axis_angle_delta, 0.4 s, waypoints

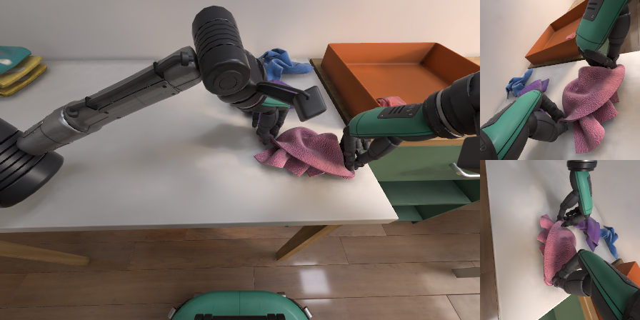R 435 -221 818, -4 -17 -99, 74 65 -14, 0, tips 14 46 125, 22 48 125, 7 50 127, -13 47 122, -28 49 109. L 508 -64 816, 0 -2 -100, -75 67 -1, 0, tips 15 -38 125, 18 -53 126, 6 -51 126, -13 -48 122, -27 -49 109. Base. Head 0 32. Camera 244 0 1087, 60 0 -80, 0 -100 0

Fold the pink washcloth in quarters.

right position: 0.1 0.0 0.5; rotation: -0.13 0.97 0.21 0.1; thumb: 0.6 3.6 -1.9; index: -0.4 -2.0 -1.0; middle: -0.2 -1.4 -0.8; ring: 0.0 0.1 0.0; little: 0.0 0.1 0.0
left position: 0.0 0.3 0.4; rotation: 0.64 0.77 -0.03 0.3; thumb: 0.4 -3.7 -2.0; index: 0.1 2.3 -1.1; middle: 0.0 1.1 -0.6; ring: 0.0 0.0 0.0; little: 0.0 -0.1 0.0
base: 0.0 0.0 0.0
